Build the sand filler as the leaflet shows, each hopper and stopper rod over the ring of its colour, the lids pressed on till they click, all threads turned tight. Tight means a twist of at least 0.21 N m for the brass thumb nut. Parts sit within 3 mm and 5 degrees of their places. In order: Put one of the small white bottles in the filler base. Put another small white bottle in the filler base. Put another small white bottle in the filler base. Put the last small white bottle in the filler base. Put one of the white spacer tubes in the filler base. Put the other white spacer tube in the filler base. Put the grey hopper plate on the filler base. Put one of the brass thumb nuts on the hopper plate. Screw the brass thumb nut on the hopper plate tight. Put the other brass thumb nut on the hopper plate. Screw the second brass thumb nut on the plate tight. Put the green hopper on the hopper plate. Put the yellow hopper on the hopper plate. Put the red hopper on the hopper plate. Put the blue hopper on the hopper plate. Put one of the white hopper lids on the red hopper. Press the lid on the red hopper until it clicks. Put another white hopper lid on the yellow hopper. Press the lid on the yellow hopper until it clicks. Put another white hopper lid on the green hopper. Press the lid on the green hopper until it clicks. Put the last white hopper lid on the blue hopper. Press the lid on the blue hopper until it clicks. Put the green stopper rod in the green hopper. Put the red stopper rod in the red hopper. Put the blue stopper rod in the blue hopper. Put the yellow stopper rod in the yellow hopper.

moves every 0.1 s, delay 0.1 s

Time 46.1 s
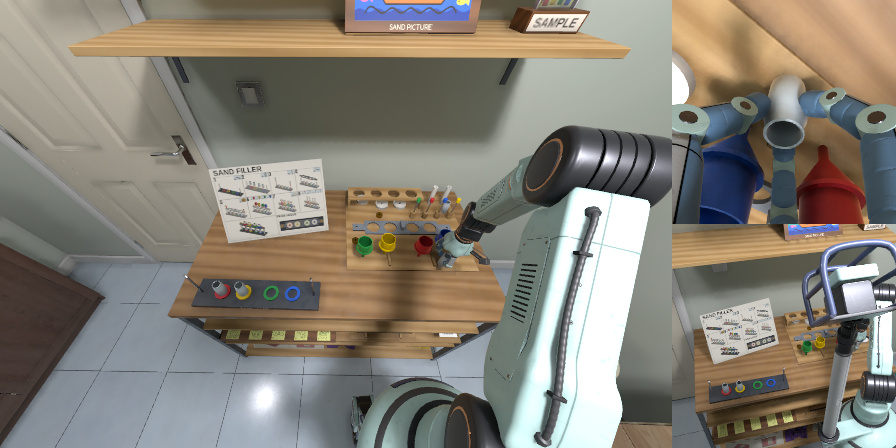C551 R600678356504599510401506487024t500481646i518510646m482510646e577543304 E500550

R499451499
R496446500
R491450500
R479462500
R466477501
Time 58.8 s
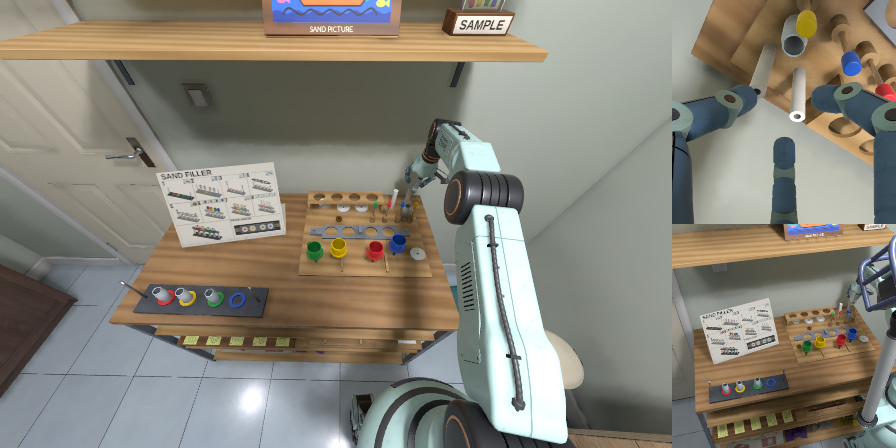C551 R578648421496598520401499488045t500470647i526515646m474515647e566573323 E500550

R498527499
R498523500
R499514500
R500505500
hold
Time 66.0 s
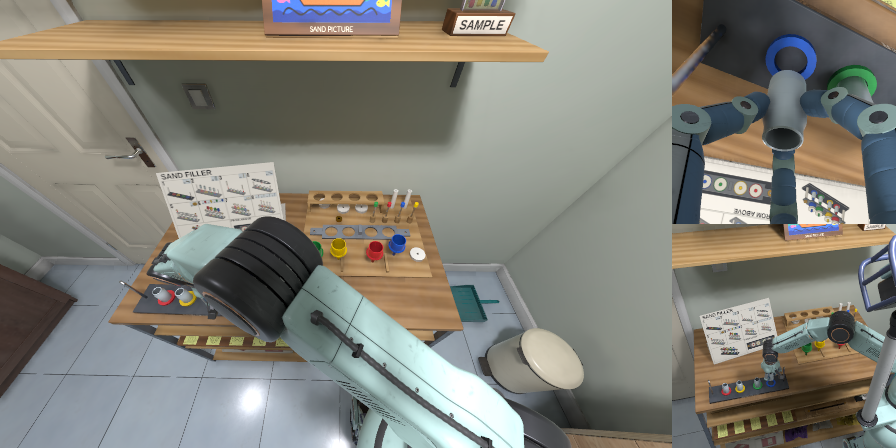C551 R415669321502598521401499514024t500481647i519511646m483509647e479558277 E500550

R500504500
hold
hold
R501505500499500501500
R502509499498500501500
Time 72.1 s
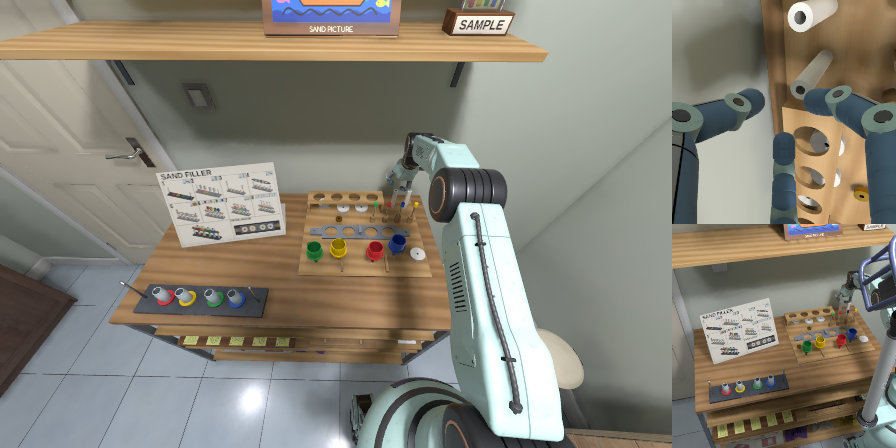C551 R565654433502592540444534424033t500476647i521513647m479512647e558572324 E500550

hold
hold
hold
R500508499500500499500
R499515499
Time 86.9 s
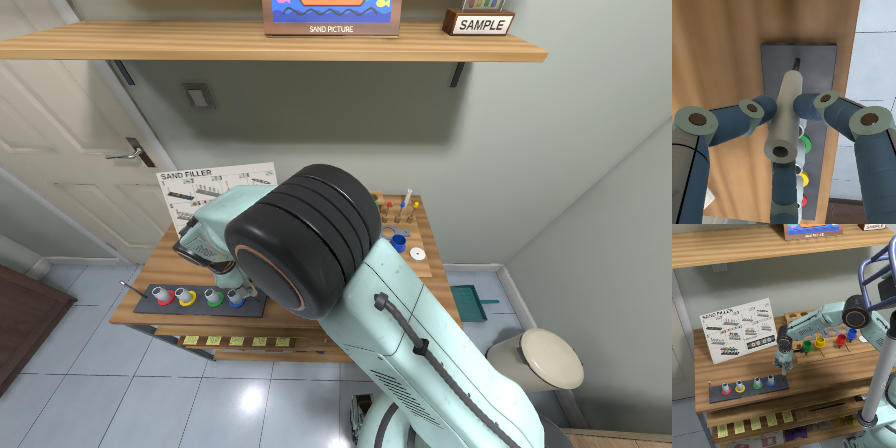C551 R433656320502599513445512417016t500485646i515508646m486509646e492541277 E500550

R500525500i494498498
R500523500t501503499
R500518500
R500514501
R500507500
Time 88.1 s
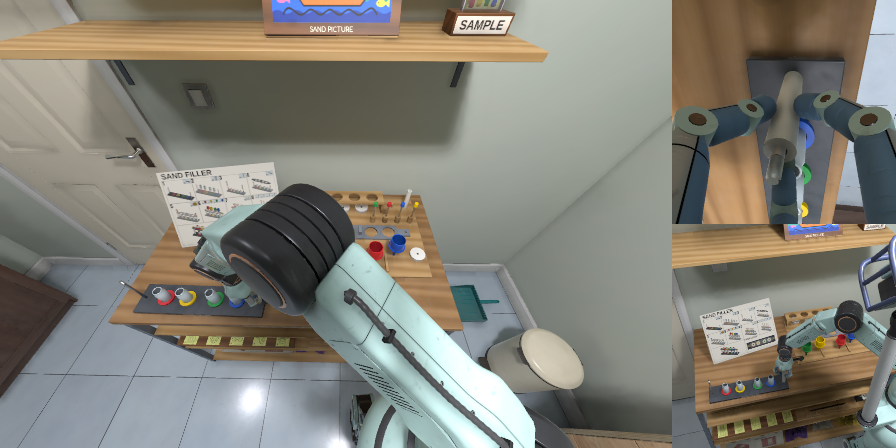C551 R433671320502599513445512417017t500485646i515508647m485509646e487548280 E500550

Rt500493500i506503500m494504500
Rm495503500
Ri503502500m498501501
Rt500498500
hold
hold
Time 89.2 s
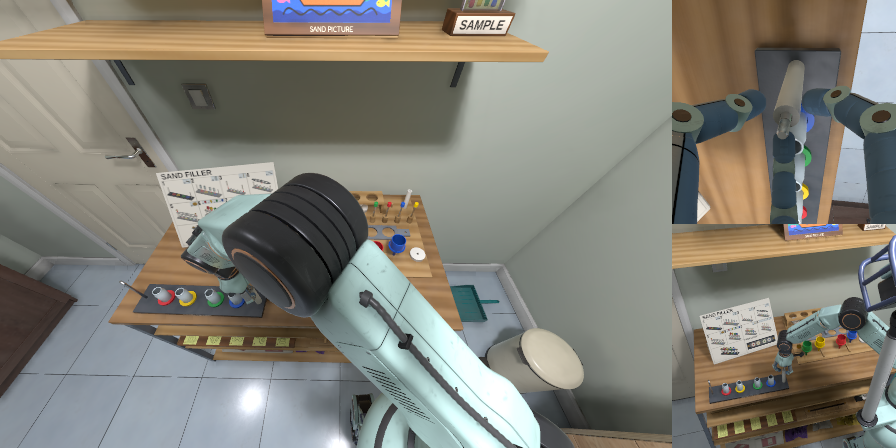C551 R433660320502599513445512417031t500477646i521512647m480511647e490544278 E500550

R513468509501500500500t500499500i501501500m498501500
R524480519501501500500
R535491527502501499500t500499500
R544498533503501499500t500499500
R548500537503501500500
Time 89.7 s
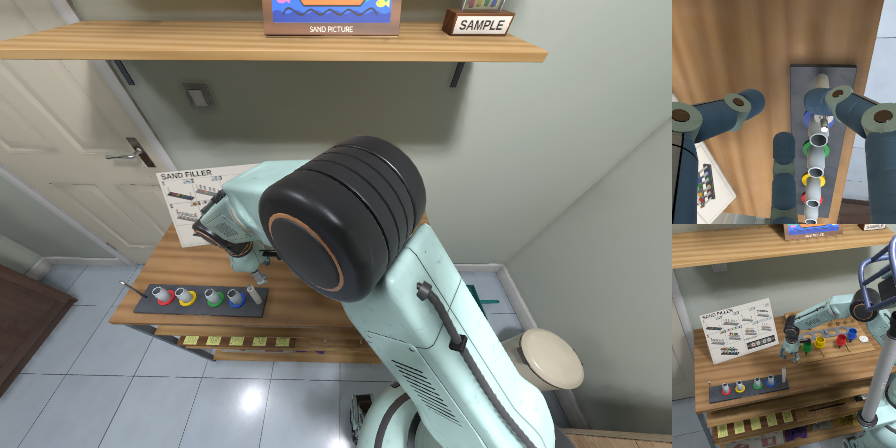C551 R446648330502599515444514418033t500476646i521512647m479512647e500534278 E500550

R550501539503501500500
R551501538503501499500
R549500537503501499500
R550500538503501499500
R550501538503501499500
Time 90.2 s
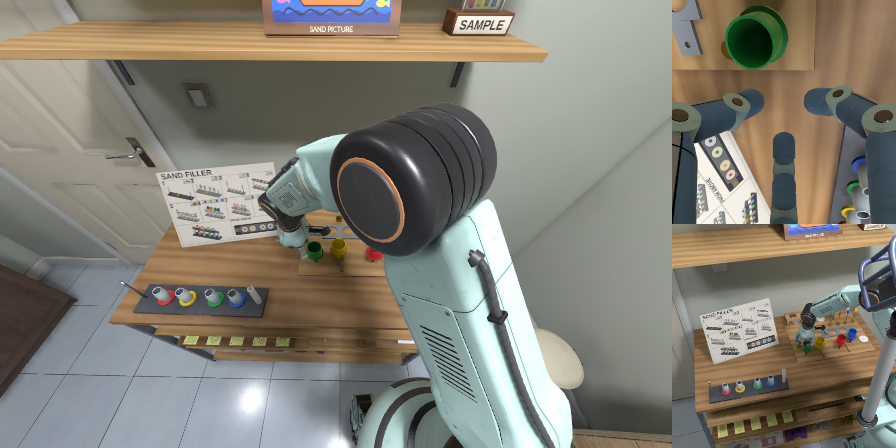C551 R473648350502598520443518420034t500475646i522513647m478512647e514531285 E500550

R550501538503501500500
R549501537503501500500
R549500538504501499500
R550500538
R550500538503500499500
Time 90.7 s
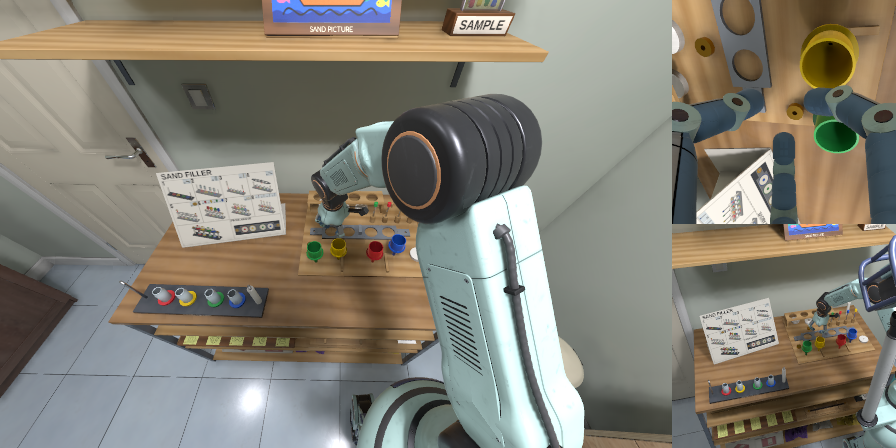C551 R500648371503597525442522422034t500475646i522513647m478512647e526532293 E500550

R549501538504501500500
R550500539504501500500
R550501538503501499500
R551500538503501499500
R549500538504501499500
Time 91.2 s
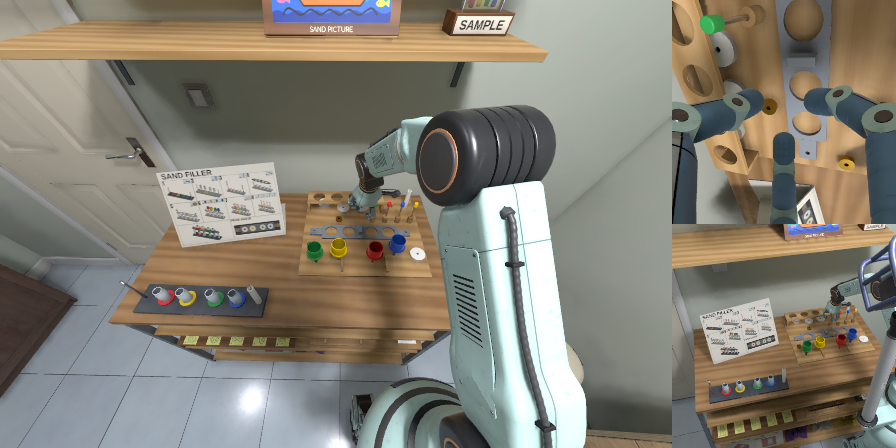C551 R527649392504595530441526424034t500475646i522513647m478512647e538537303 E500550

R550500538504501500500
R550500538503501500500
R549500538503501499500
R549501538504501499500
R549501538504501500500
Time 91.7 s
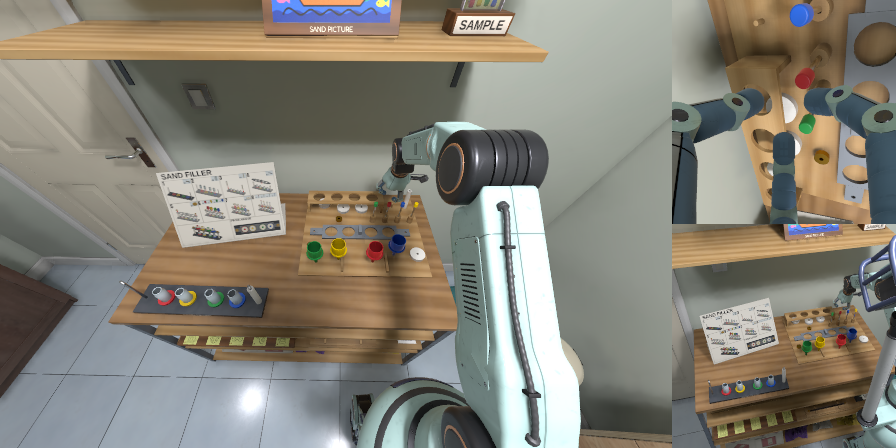C551 R555649413505594535440531426034t500475646i522513647m478512647e550548313 E500550

R548500536504501500500
R545502535
R536508528503500499500
R524515519
R513518510
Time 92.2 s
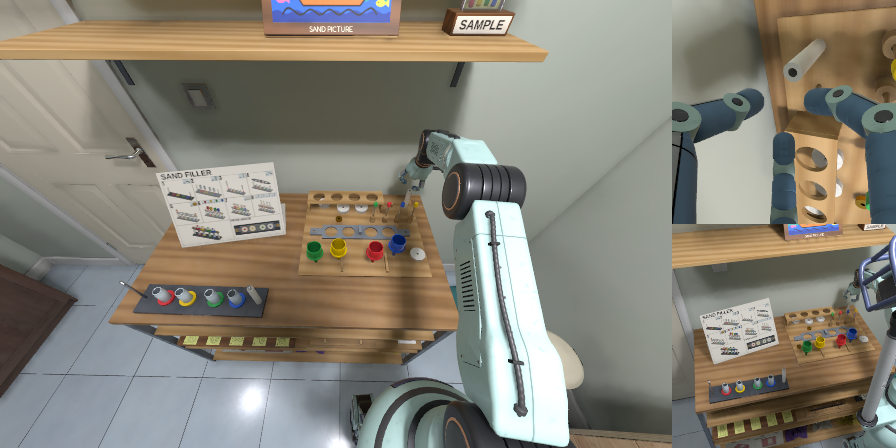C551 R578651430505592539439534428034t500475646i522513647m478512647e562568322 E500550

R505520505
R501513502
hold
hold
hold
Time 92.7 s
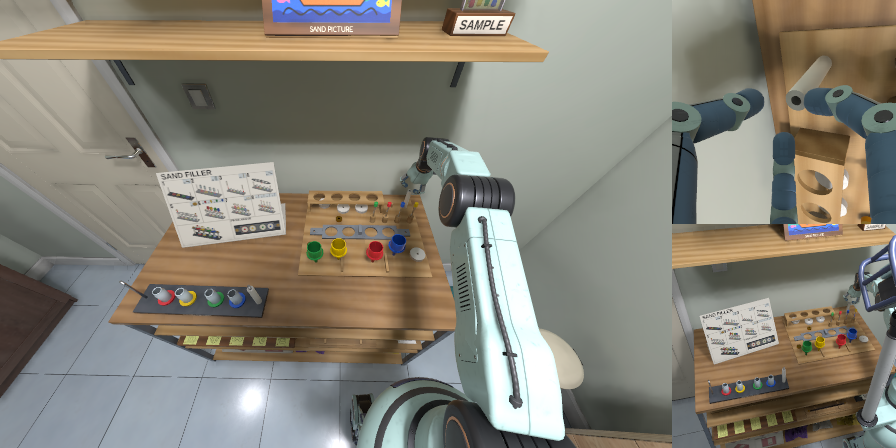C551 R580658432506592540439535429034t500475646i522513647m478512647e564576324 E500550

R499507500501501500500
R499514500
R499519501
R500520501
R500518500
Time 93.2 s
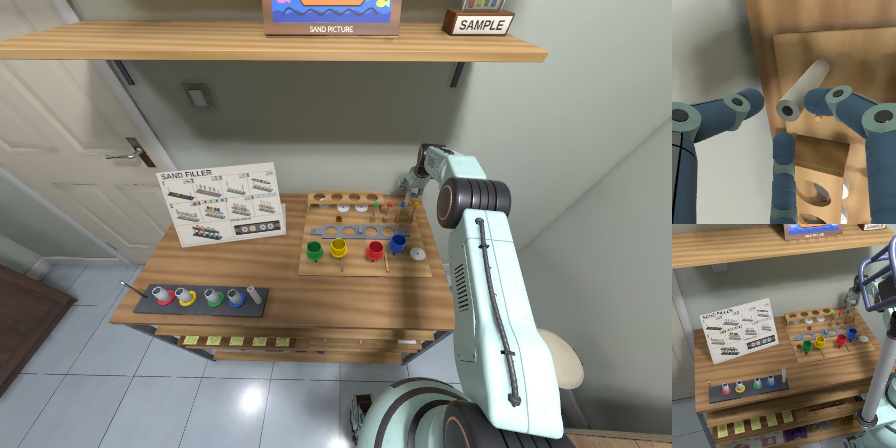C551 R580664433506591540439535429034t500475646i522513647m478512647e564578325 E500550

R500513500
R500507500
hold
R500500500
Rt500512500i489494500m511494500
hold
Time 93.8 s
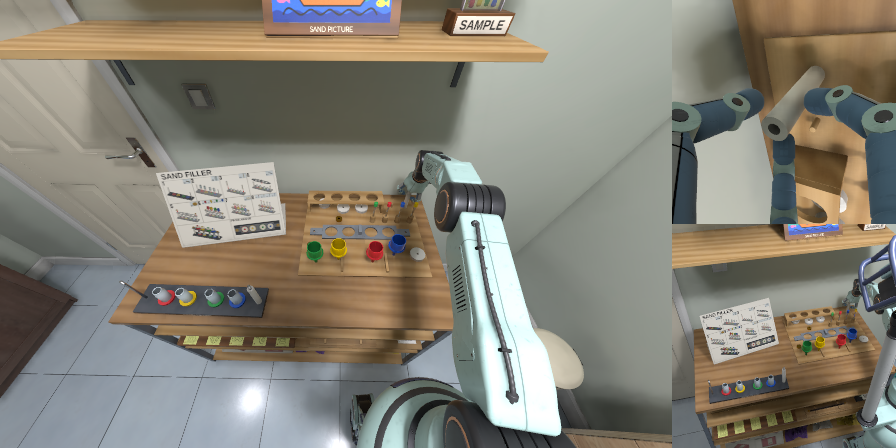C551 R580669433506591541439535429034t500475646i521512647m479512647e564582326 E500550

Rt500509500i492495499m508495499
Rt500503498i494496497m506497497
Rt500503497i494496496m506496496
hold
Rt500504498i494498497m505497497
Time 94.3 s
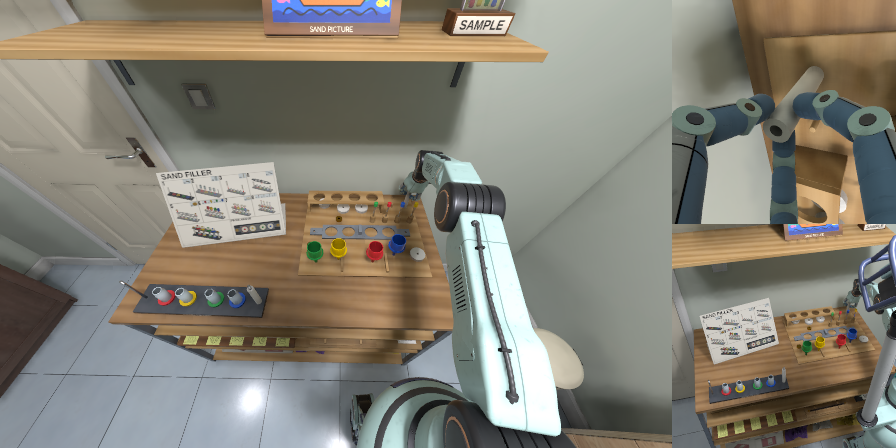C551 R580669432506591541439535429017t500484646i514507647m486508647e564582326 E500550

hold
hold
R500492500
R500484500
R500475500
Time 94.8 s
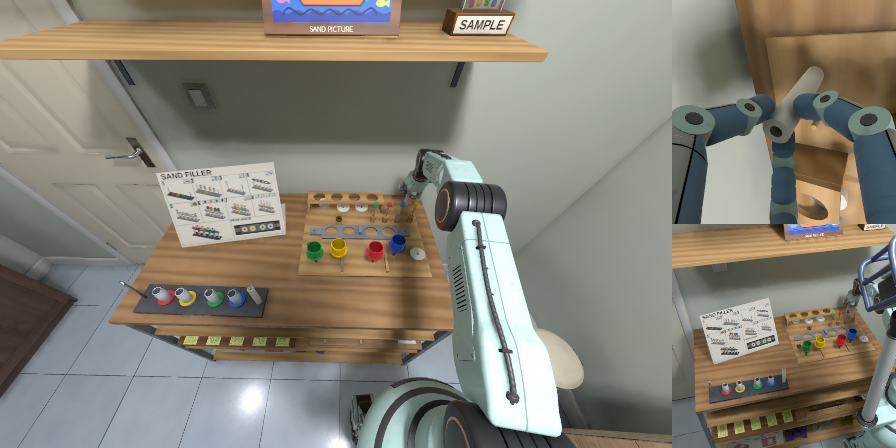C551 R580666433506591541439536429017t500484646i514508647m486508646e564581325 E500550

R500471499
R500474499
R500481499
R500489500
hold
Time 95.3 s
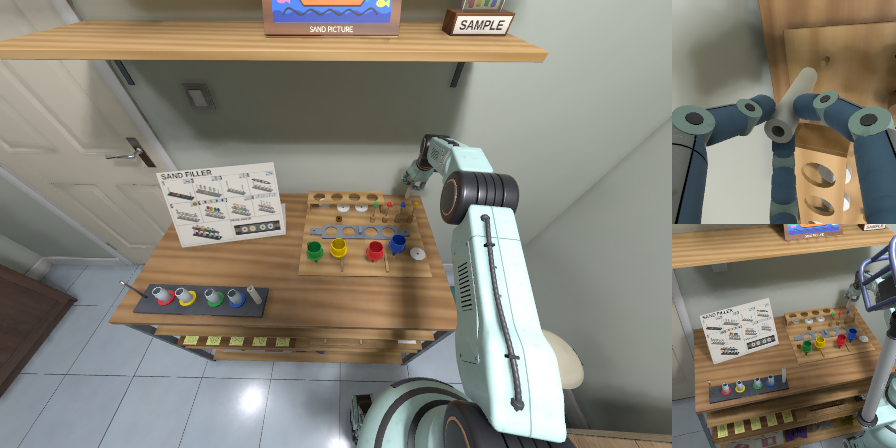C551 R580654432506591541439536430016t500484646i514508647m486508646e564574324 E500550

hold
hold
R500489500
R499477500
R494466496
R486465490
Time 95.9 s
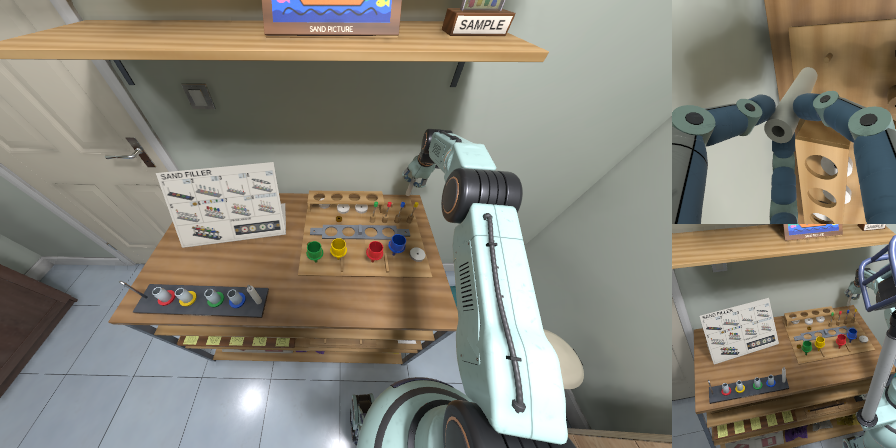C551 R580649432506591541439536430016t500484646i514508647m486508646e564571323 E500550

R473472483499500500500
R460483475
R452492469
R448495466498500500500
R447496466
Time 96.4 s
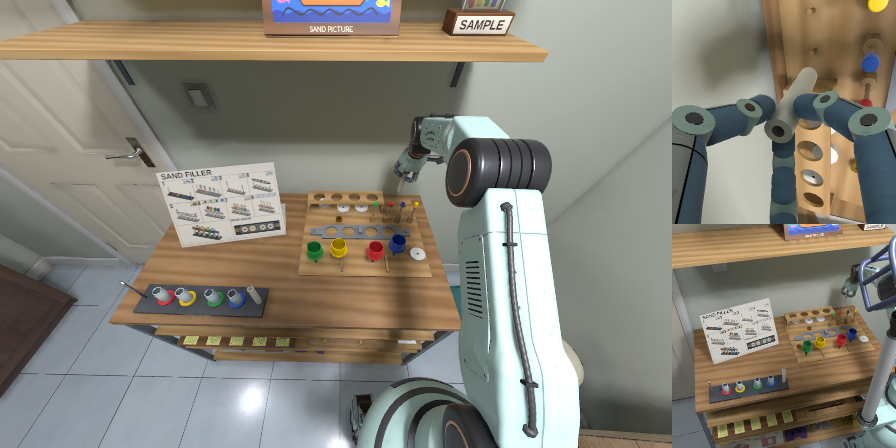C551 R563636422506591540439535429016t500484646i514508647m486508646e555550314 E500550

R447497466498500500500
R446497465
R445497465498500500500
R446497465
R447497466498500500500
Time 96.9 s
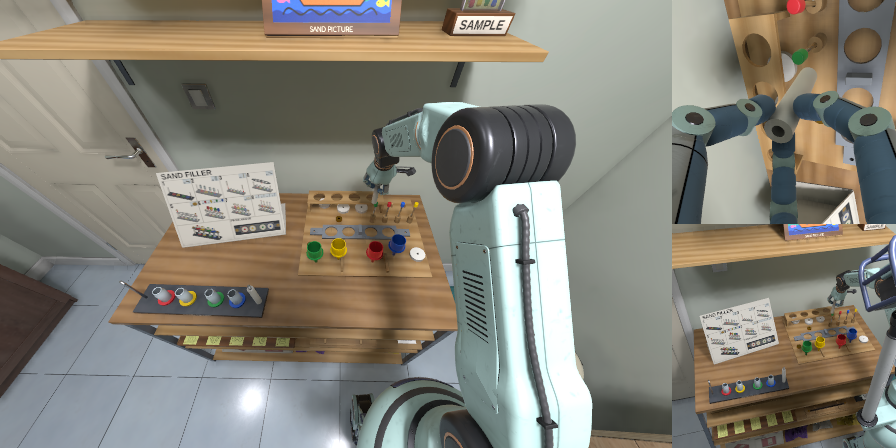C551 R534634403506592538439534429016t500484646i514508647m486508646e542536302 E500550

R446496466
R446497466
R446497465498499500500
R447497465
R445497465498500500500
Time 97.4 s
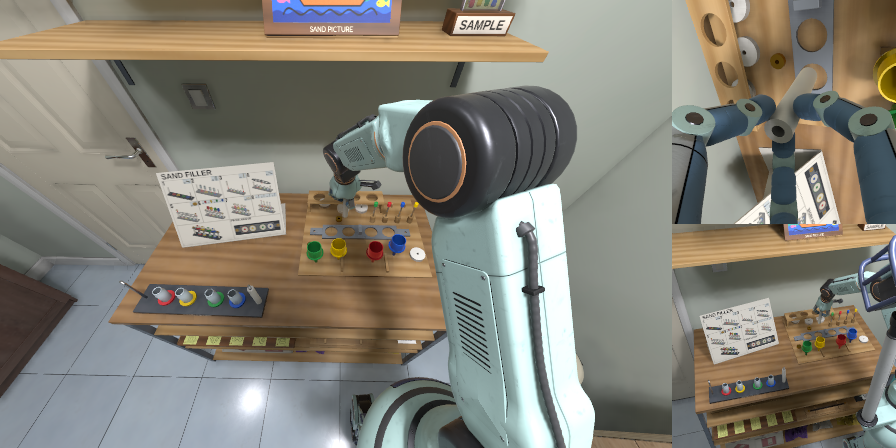C551 R504633384507593537439533428016t500484646i514508647m486508646e530529292 E500550

R446497466
R445496466
R445497465498500501500
R446497465
R446497465
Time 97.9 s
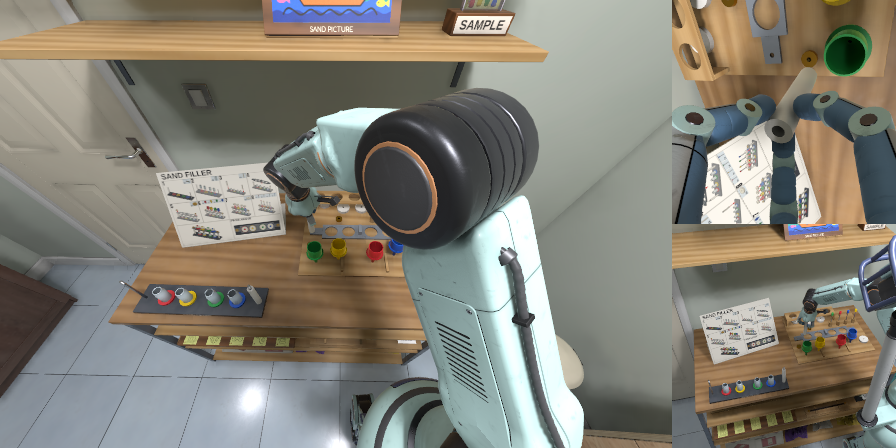C551 R475631365507594535439531427016t500484646i514508647m486508646e518528284 E500550

R446497465499499500500
R445497465498499500500
R445497465
R446497466
R445496465499500501500
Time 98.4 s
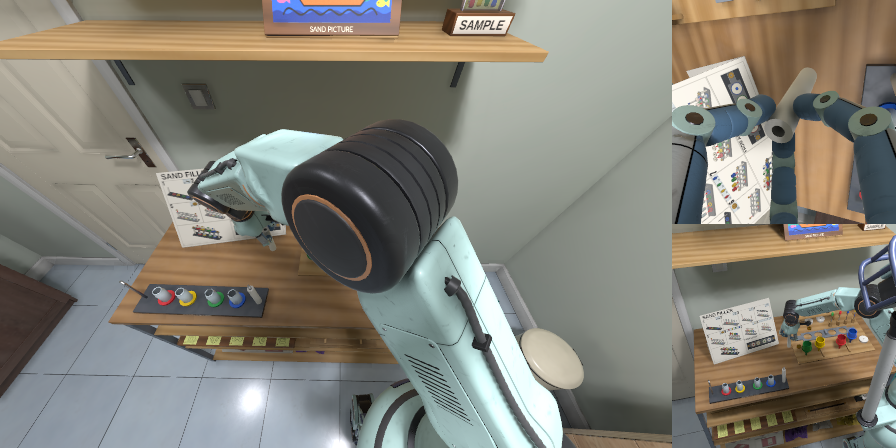C551 R442629344507594533439530426016t500484646i514508647m486508646e500533276 E500550

R447497466498500501500
R449497467
R454498471499500500500
R466498478499500500500
R476499485
